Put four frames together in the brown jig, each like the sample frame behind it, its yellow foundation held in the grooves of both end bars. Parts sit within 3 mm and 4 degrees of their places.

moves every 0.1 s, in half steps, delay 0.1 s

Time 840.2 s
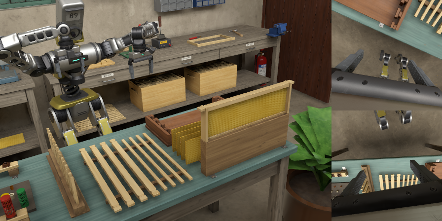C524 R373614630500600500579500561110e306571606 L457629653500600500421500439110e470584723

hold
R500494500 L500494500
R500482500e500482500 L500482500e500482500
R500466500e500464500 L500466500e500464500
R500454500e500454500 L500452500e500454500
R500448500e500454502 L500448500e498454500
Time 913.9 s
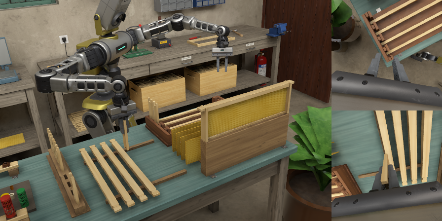C524 R445658558500600499412499452009e374596556 L566639676494595471402500521031e511577733

R570492588e583470480 Le500496498
R568492587e589468484
R568490585500502498500e598470493
R568490587e600470499
R568492589
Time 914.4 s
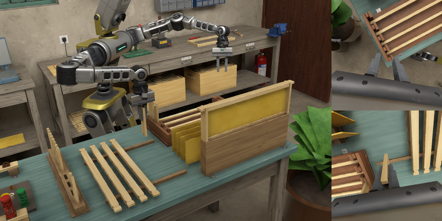C524 R464655581500600499412500453009e399587552 L566639676494595471402500521031e511577733

R568492589
R566494587
R562498579
R541512554
R519522525
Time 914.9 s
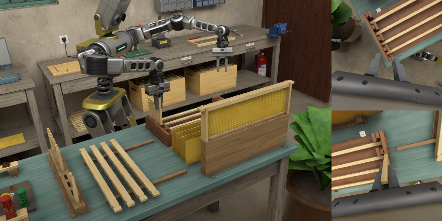C524 R480655603500600499412500453009e425584558 L567639676494595471402500521031e511577733

R504518504
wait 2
R500500500
hold
R500504500
R500510500
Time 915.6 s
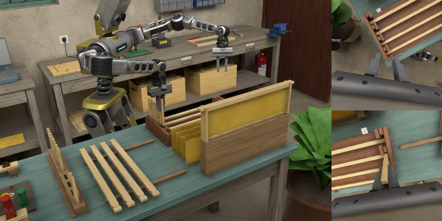C524 R481658603501600500412500453009e426585559 L566639676494595471402500521031e511577733

R500520500e506504502
R500528500e504504500
R500532500
R500532500
R500530500
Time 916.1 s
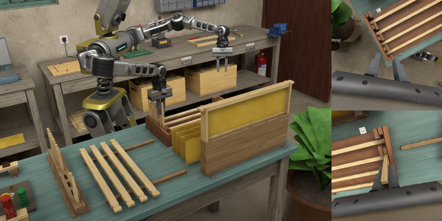C524 R481664603500600500412500453009e428588559 L566639676494595471402500521031e511577733

R500526498
R498516500
hold
hold
R500502500500500500527
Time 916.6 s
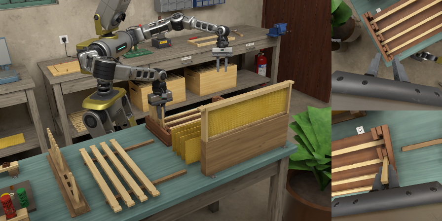C524 R481668603501600499412500453009e429589559 L566639676494595471402500521031e511577733

hold
hold
R500500500
R500496500
R500474500
R500448500
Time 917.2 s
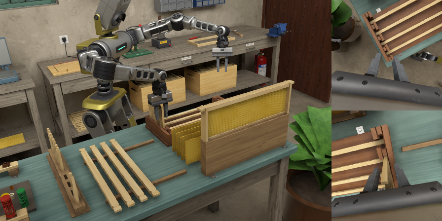C524 R480668603500600499412500453036e428589559 L566639676494595471402500521031e511577733

R500432500
R498430496
R487434477
R474442453
R460456428e421490478
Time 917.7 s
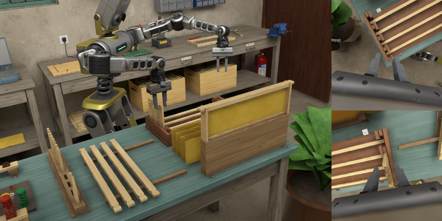C524 R479650600501600499412500453036e419582557 L567639676494595471402500521031e511577733

R448470413e403500477
R443482407498500500500
R441488403496500498500
R443494403494500498500
R443498405492500498500
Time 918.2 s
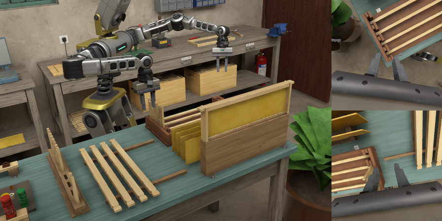C524 R464644576502600498412501453036e393587553 L566639676494595471402500521031e511577733

R441500405492500498500
R439504403492500498500
R439506403492500498500
R441508405492500498500
R441508405492500498500
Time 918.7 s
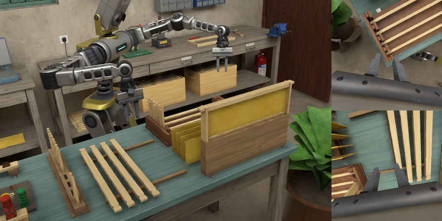C524 R448645550505600492412500453036e372596556 L566639676494595471402500521031e511577733

R439510405492500498500
R439510405492498496500e459526522
R441512407492498496500e463526520
R441510407494500498500e475518515
R439510407494500498500
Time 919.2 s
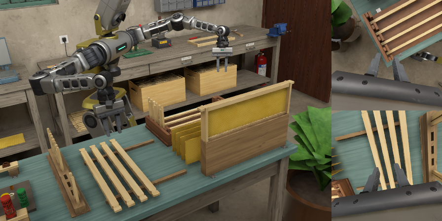C524 R431647524508599485412500452036e361602562 L566639676494595471402500521031e511577733

R439510405492500498500
R439508407492500498500
R439506407
R439506407e519496489
R441504407
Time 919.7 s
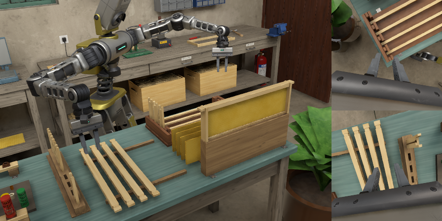C524 R414650499510598481412500452036e361601562 L566639676494595471402500521031e511577733

R446502413
R457502432
R472500455
R489500477
R498500492
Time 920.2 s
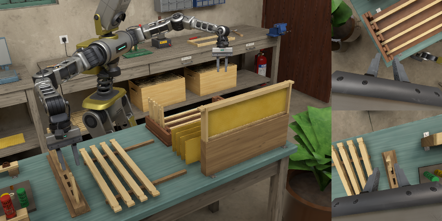C524 R403650481510598481412500452036e369597558 L566639676494595471402500521031e511577733

hold
hold
hold
hold
R502520502
R502542502
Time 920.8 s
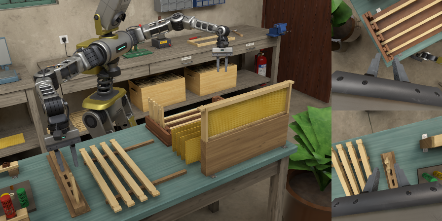C524 R403652480510598481412500452036e369597558 L566639676494595471402500521031e511577733

R500554502
R500554500
R500554500
R500552500
R498542500
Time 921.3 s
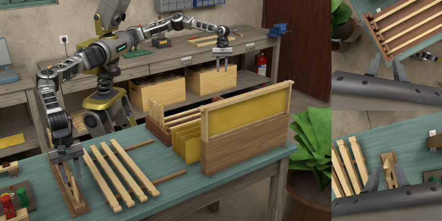C524 R403667481510598481412500452036e371597557 L566639676494595471402500521031e511577733

R498530498
R498518498
R498508498
R500504500
hold
